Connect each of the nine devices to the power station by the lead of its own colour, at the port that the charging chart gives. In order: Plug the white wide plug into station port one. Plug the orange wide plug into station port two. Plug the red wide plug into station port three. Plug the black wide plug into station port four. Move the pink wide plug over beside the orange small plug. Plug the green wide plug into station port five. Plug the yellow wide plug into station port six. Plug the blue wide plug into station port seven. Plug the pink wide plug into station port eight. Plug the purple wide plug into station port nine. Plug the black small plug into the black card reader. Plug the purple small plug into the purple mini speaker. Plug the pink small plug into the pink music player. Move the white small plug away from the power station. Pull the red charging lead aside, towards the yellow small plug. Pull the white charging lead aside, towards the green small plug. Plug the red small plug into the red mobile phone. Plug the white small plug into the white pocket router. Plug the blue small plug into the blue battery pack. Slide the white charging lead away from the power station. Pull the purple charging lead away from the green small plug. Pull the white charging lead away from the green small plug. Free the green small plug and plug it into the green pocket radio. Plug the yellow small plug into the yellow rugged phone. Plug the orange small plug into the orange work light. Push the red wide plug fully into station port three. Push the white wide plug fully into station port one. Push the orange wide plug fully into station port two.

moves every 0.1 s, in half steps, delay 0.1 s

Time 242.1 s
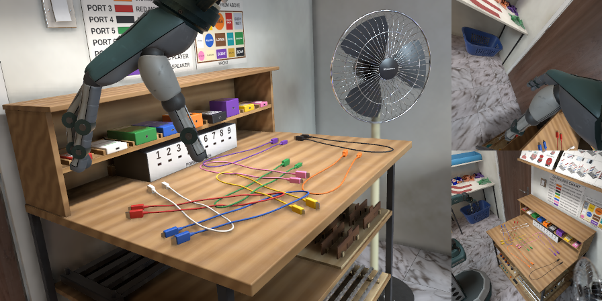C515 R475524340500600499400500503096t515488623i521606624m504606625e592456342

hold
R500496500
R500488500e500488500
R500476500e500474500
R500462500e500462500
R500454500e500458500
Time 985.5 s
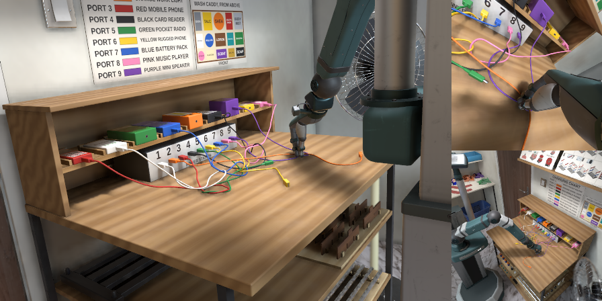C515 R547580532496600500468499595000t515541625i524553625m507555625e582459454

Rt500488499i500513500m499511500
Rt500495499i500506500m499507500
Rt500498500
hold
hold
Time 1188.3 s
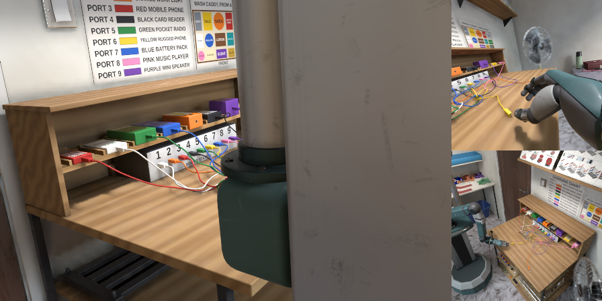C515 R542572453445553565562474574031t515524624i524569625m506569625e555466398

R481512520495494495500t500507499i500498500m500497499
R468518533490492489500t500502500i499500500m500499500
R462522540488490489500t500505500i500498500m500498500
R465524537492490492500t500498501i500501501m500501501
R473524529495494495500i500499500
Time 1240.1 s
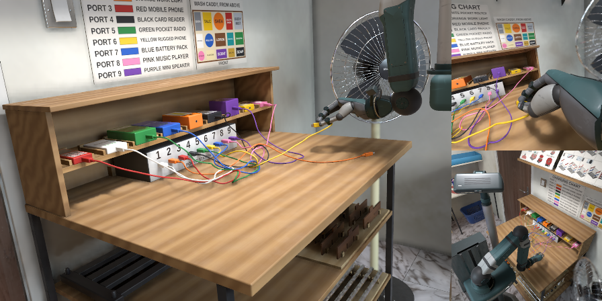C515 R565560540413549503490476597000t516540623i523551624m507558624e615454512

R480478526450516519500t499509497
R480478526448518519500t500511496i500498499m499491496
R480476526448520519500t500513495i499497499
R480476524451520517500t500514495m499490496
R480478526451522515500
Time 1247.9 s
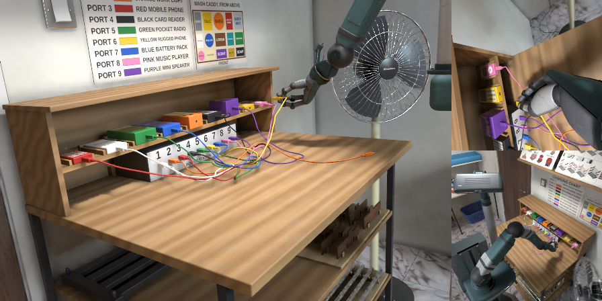C515 R541543572406515529527586543000t517541623i523552625m506558625e623442507

hold
hold
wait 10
Ri500498499
hold
hold
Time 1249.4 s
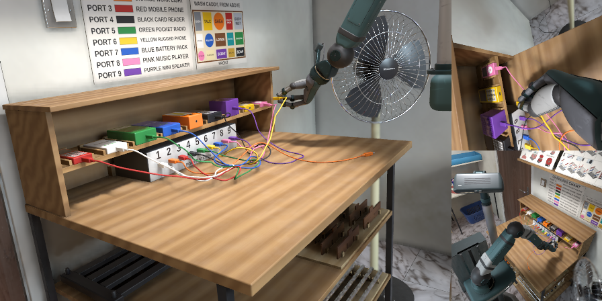C515 R541543572406515529527586543000t517540623i523551625m506557624e623442507

hold
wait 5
R494502507
R488506516502500500500
R481510526
R476510531504500501500
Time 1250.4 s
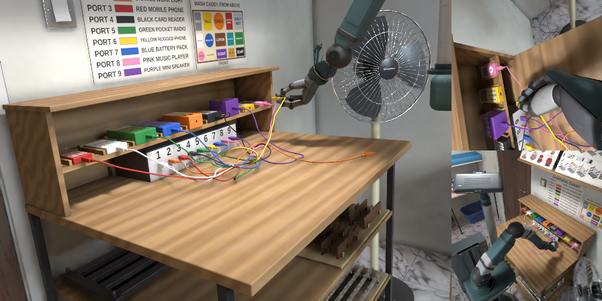C515 R539544574406515529527586543000t517540623i523551624m506557624e622443508

R471510534
R471510534504500501500t499511496
R473512535504500501500t499510496m499492496
R476512531
R479512530
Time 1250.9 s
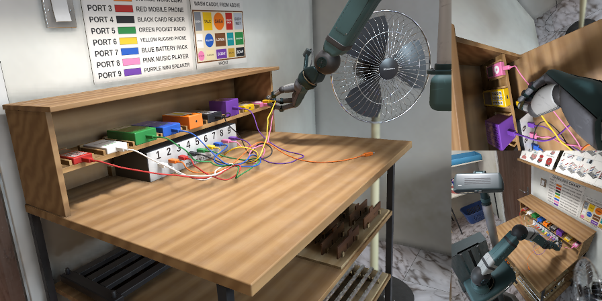C515 R531547583405513529526585546000t517541623i523551625m506557624e618453513

R479512528t499509497i499497499m500492497
R482516523
R485516519m500494498
R491516512
R496514507
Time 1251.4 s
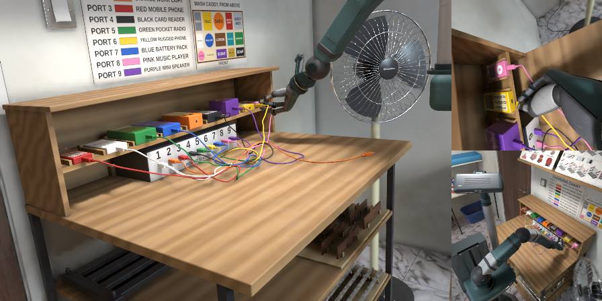C515 R527551589405513530527585546000t517540623i523551624m506557625e615459515

hold
hold
hold
hold
hold
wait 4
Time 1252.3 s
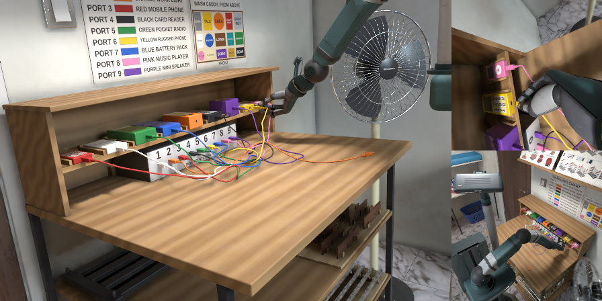C515 R526552590406513530527585546000t517541623i523551624m506558625e615461516

hold
hold
hold
hold
hold
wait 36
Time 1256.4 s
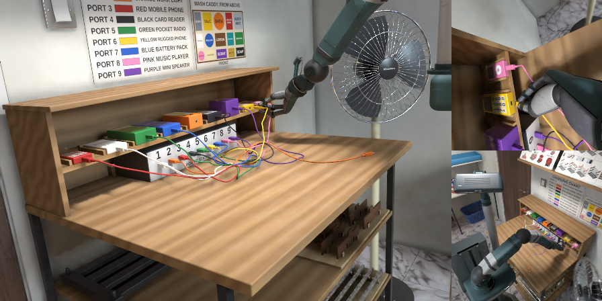C515 R526552590406513530527585546000t517541623i523551624m506558625e615461516

hold
hold
hold
hold
hold
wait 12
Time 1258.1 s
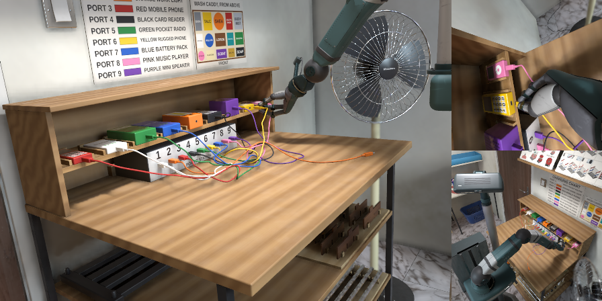C515 R526552590406513530527585546000t517540623i523551624m506558625e615461516

hold
hold
hold
hold
hold
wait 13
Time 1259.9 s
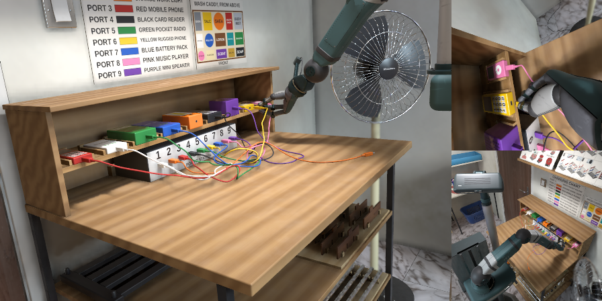C515 R526552590406513530527585546000t516540623i523551624m506558625e615461516

hold
hold
hold
hold
hold
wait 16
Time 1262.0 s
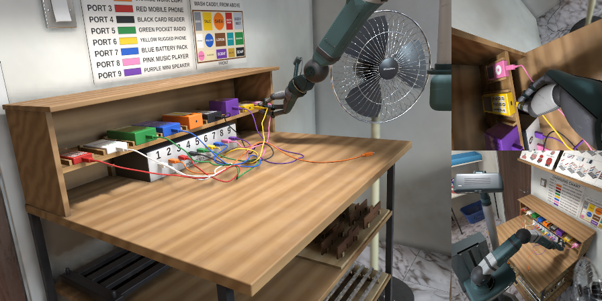C515 R526552590406513530527585546000t516540623i523550624m506558625e615461516

hold
hold
hold
hold
hold
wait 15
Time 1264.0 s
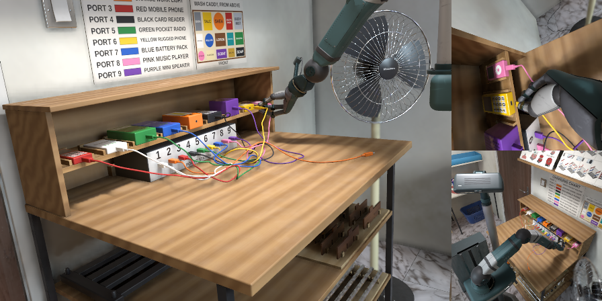C515 R526552590406513530527585546000t516540623i523550624m506558625e615461516

R492500506502498500500
R485500513504498501500
R487500511504498501500
hold
hold
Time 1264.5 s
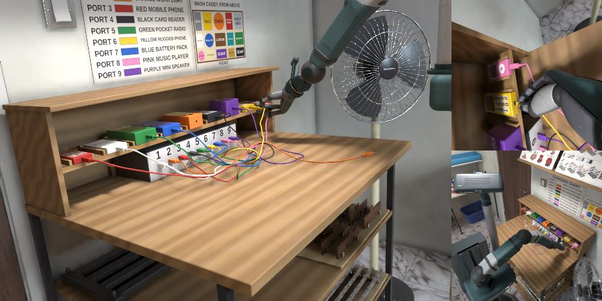C515 R524552592405512529526584548000t516540624i523551624m506558625e614463517

hold
hold
R498502501
R495502503
R495504503
R495504503
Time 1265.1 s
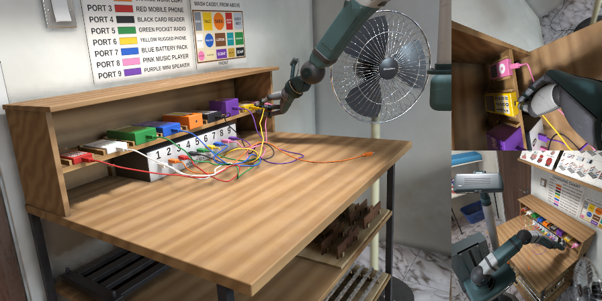C515 R523553592405512529526584548000t516540624i523550624m506558625e614464517

R495502503
R493498504
hold
Rt500512496i499497499m500492497
Rt501514495i499496498m500491496
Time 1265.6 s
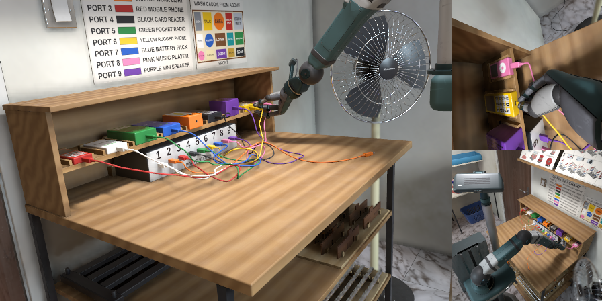C515 R522553593405512529526584548000t516540624i523551624m506558625e613465517

Rt501516494i499495498m500490496
hold
hold
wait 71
R495498505
R492498508t502524489i498491496m499486493
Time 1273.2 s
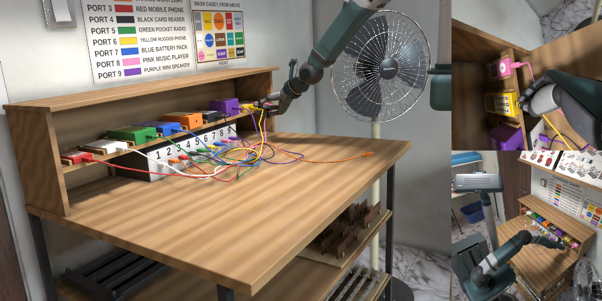C515 R522553593405512529526584548000t516541624i523550624m507558626e613465517

R489496510t503529485i497488494m499483491
R487496513
R485496513
R480494514t502530485i497488494
hold
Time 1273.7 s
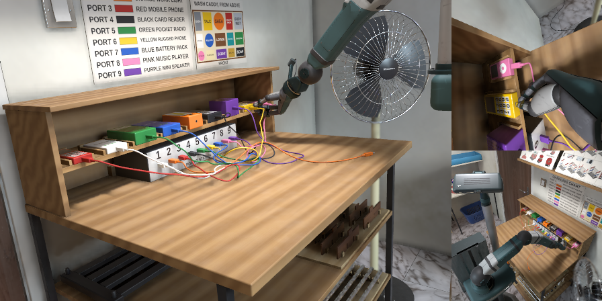C515 R522553594405513529526584548000t518541623i522549624m510558625e613466518

hold
hold
hold
R486494505509492496500
R486494505512488491500
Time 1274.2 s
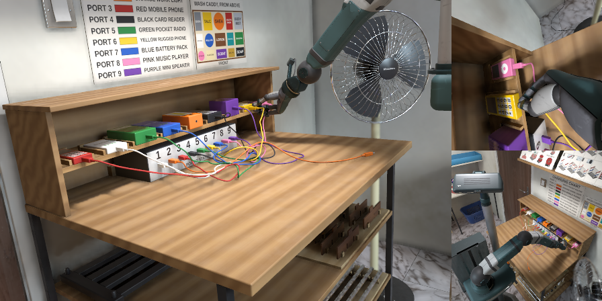C515 R521553595405513529526583548000t517541623i521549624m509558625e613467518

R486496505505496497500
R487498503492508508500
R485502503486514515500
R485502503489512514500
R485498505499502504500
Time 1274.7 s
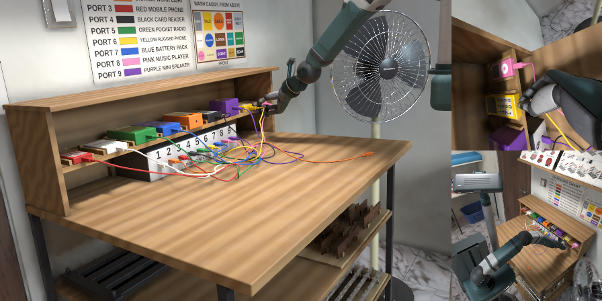C515 R521553595406512531526586545000t517541623i521549624m509558625e613467518

R485496505508492494500
R486494505510492494500
hold
hold
R485496505507492496500
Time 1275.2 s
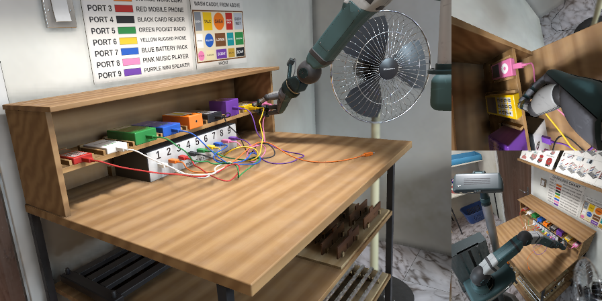C515 R521553595405513529526584548000t517541623i521549624m509558625e613467518

R485494505512488491500
R487496503504496499500
R485500503494508509500
R485502503487512513500
R487500503487512513500
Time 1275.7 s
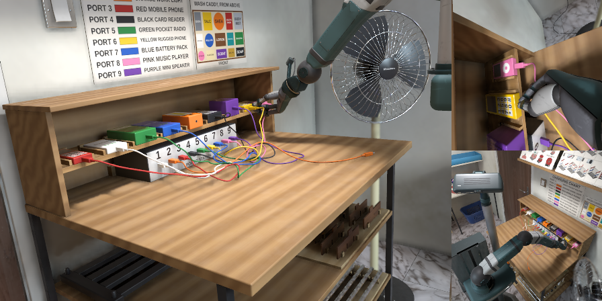C515 R521553595405513529526584548000t517541623i521549624m509558625e613467518

R486498505497502503500
R486496505509492496500
R486496505510492494500
R485496505
hold
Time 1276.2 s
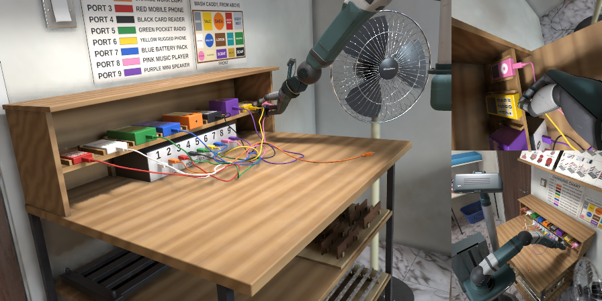C515 R521553595405513529526584548000t517541623i521549624m509558625e613467518

hold
R490498500t502526487i500490495m496484493
R495498495t501523489i500491496m496486494
Rt501521491i500493497
Rt501518492i498495498m500487494
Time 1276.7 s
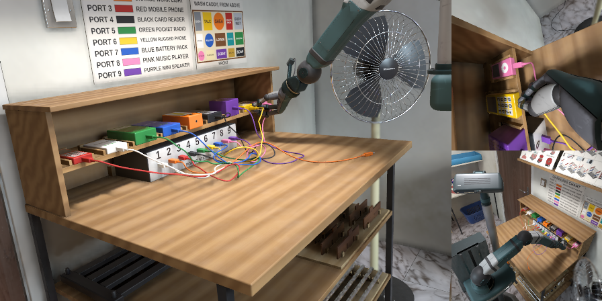C515 R521553594405513529526584548000t517542623i523548623m506558625e613466518

R498500500t501517493i498495498m501488495
Rt501517493i498495498
Rt500517493m499488495
hold
R498498500t501520491i498492497m498487494
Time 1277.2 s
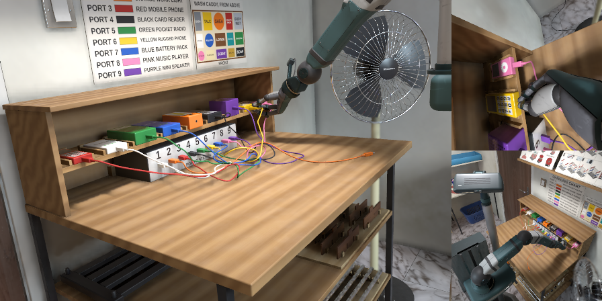C515 R521553594405513529526584548000t517542624i523550624m507558626e613466518

R501500496m499486494
R503500497
Rt501516493i498494497m500488495
Rt500514495i499496498m500490496
Rm500490495
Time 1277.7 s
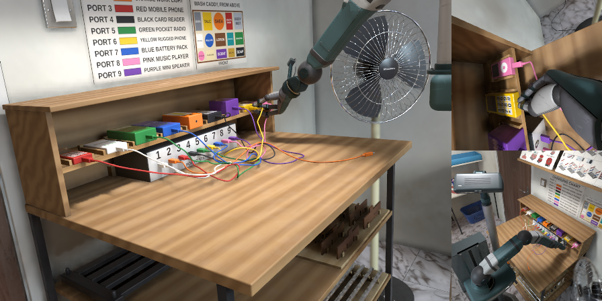C515 R521553594405513529526583549000t517541624i523549624m506558626e613466518

hold
R496498501t500511496i499497499m499491496
R493498504t500509497i499498499m499492497
Rt499506497i499500499m500494497
R498498500t499502499i500502500m500496498
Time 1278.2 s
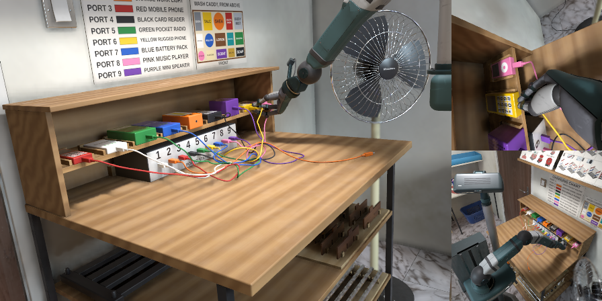C515 R521553594405513529526584548000t516541624i523550625m506558626e613466518

Rt499491500i502511501m500505499
Rt499489501i501511501m500507500
Rt498488501i500511501m500507500
Rt499494500
Rm500501500
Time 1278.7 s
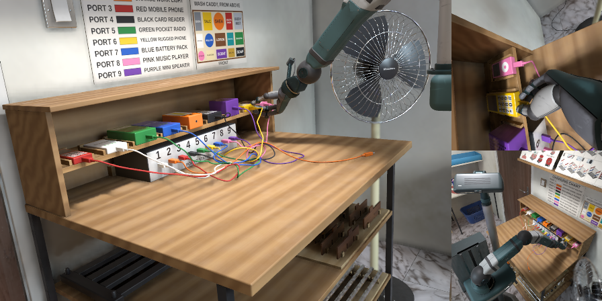C515 R521553594405513529526583549019t515530625i524562625m506565626e613466518

hold
R507500497
R515498495m500499500
R527494492
R536490488500502500500
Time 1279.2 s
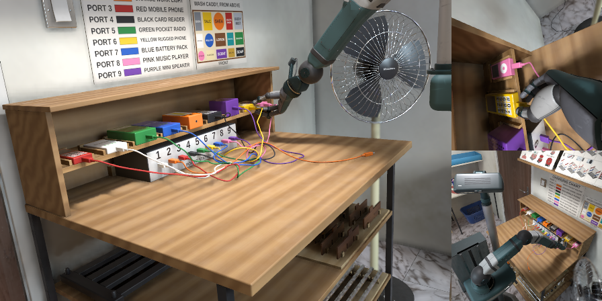C515 R524552593405513529526583549020t515529624i524564626m506564626e614464517

R544480490500504500500
R547470491500504500500
R541470493500504500500
R531476497
R519486498500502500500
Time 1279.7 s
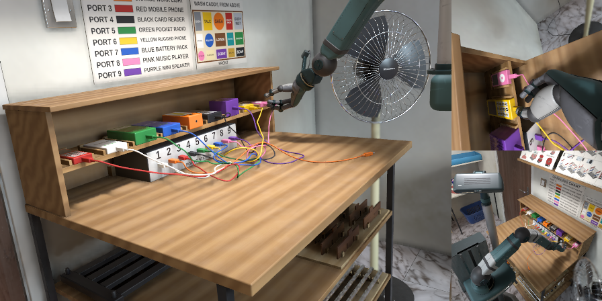C515 R534546591406513532528583548020t515529624i524564626m506564626e619454516

hold
R500498500
hold
hold
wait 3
R532490477i500501500m500501500
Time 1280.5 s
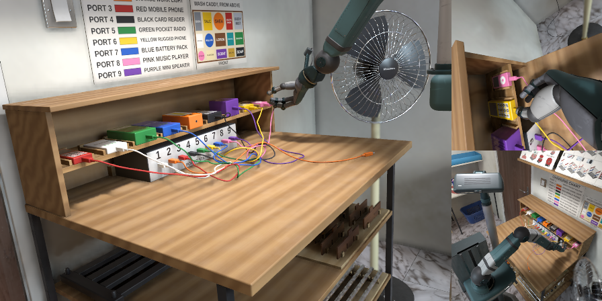C515 R535546591406513533528583548020t515529624i524564626m506564626e620453515

R562482455500502500500
R577478442
R577480442500502500500
R575482444500502500500
R570482447500502500500
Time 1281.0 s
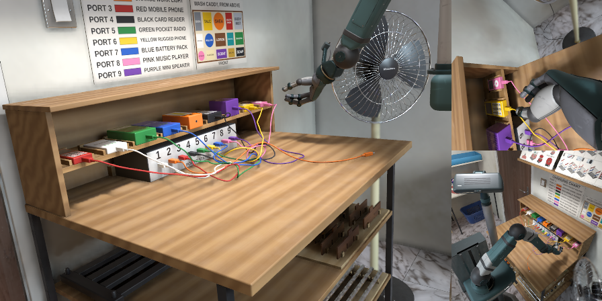C515 R551541579407513534528583547021t515529624i524565626m506565626e628439509

R545488465
R517496488
hold
R500500500
hold
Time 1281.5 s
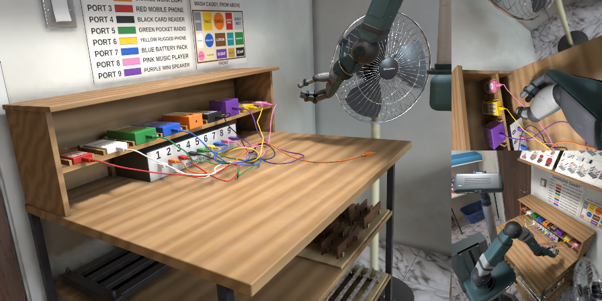C515 R559539574407513535529583547021t515529624i524565626m506565626e631435507

B493500500
B481500500
B466500500
B454500501
B444500501
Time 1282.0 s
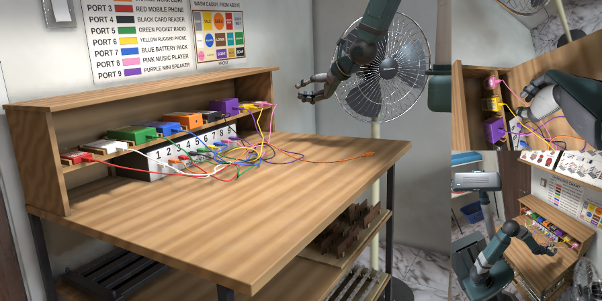C515 R553539566407513535529583547021t515529624i524565626m506565626e624435497

B439500500
B436500500
B437500500
B441500500
B450500500
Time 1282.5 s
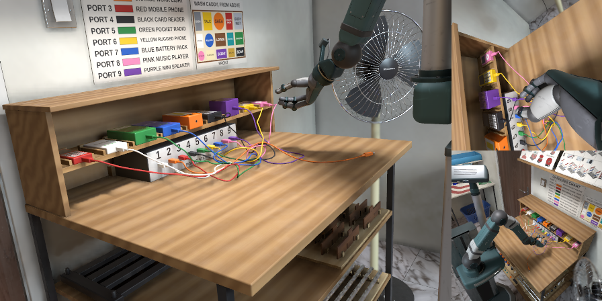C515 R534539541407513535529583547021t515529624i524565626m506565626e604435471

B461500500
B474500500
B488500500
hold
hold
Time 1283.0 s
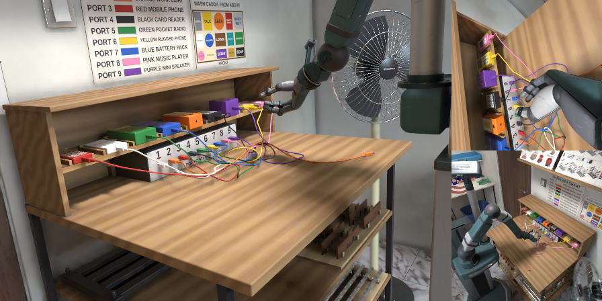C515 R524539529407513535529583547021t515529624i524565626m506565626e597435462

hold
hold
hold
hold
R516504502506494491500
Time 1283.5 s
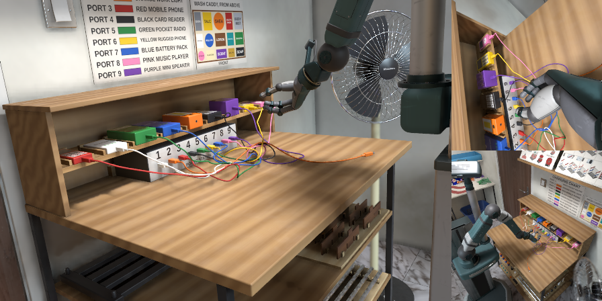C515 R525539529407513535529583547021t515529624i524565626m506565626e597435462

R536510502515488479500
R558516505524480467500
R572518507528474457500
R581520507532470452500
R583522505530468452500
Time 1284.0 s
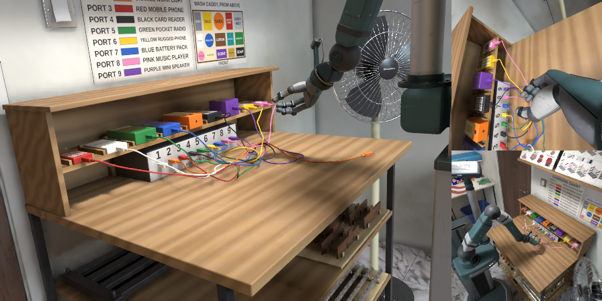C515 R538543530408532523539564566021t515529624i524565626m506565626e603433464

R581522505528466451500
R580522502526466451500
R580522500524464450500
R579524498522462450500
R577524497520462449500
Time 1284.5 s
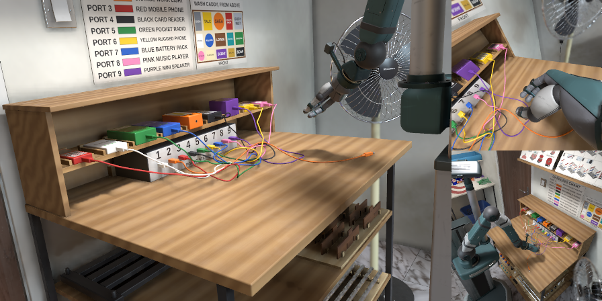C515 R559551530425566509535527590021t515529624i524565626m506565626e611431466

R575524497518460449500
R575524495518460451500
R574524493516458450500
R572524490514456450500
R573526488513456452500
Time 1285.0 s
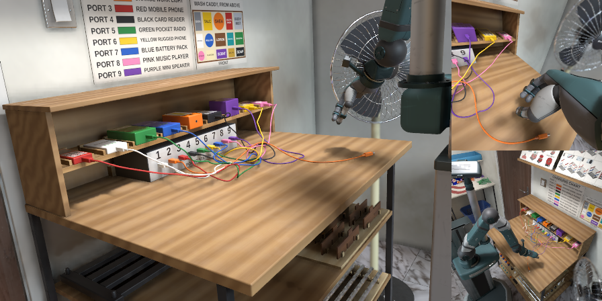C515 R579558528460592500506502600021t515529624i524565626m506565626e617429468

R571526488511456453500
R567526487509456455500
R554520490507462463500
R539516491504472472500
R524508495501486486500
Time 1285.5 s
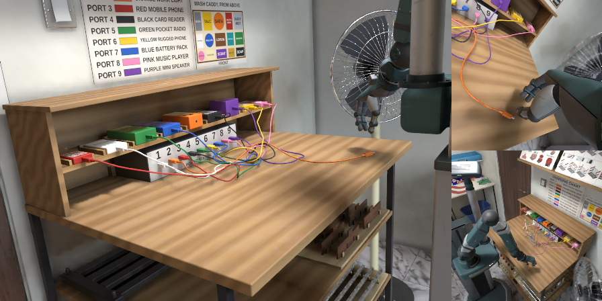C515 R597565525497600501469498595021t515529624i524565626m506565626e621430470

hold
R502500500
R500500500500500500500
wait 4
R498512500
R495526497500498500500
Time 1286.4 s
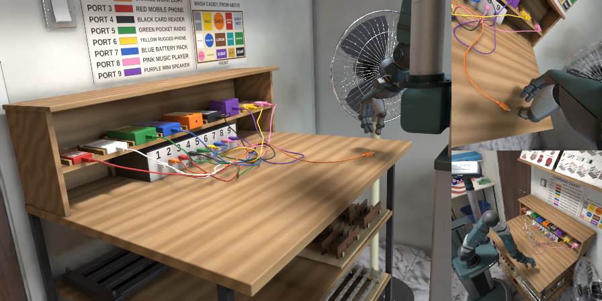C515 R599566524501600501465499594021t515529624i524565626m506565626e621430471

R491544496
R489554495500496500500
R489554495
R491546494
R495532495
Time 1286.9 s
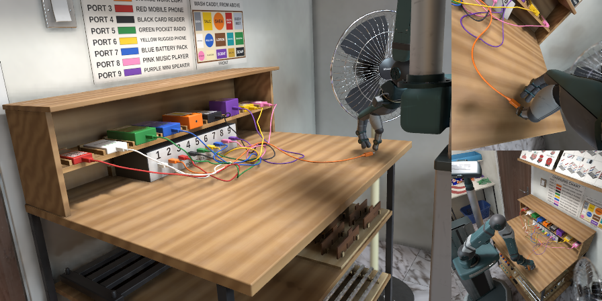C515 R596578523501600501463500593021t515529624i524565626m506565626e617438478

R497518497500498500500
R498508500
hold
R500502498500500500500t500504501i500496500m500495500
hold
R500504500t501500500i500499500m500499500
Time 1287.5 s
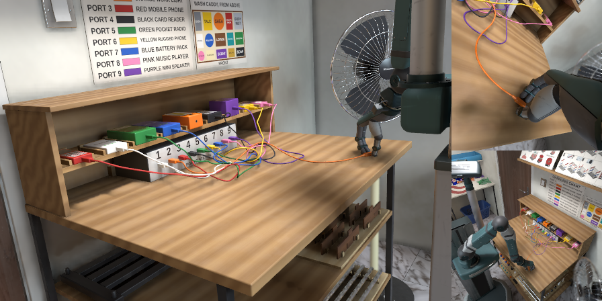C515 R596581523501600501462499593020t515529624i524564626m506564626e615442481

Rt501507498i500496499m500497499
Rt501503499i500499500m500499500
Rt501505500
R500504500t500504500i500496500m500495500
hold
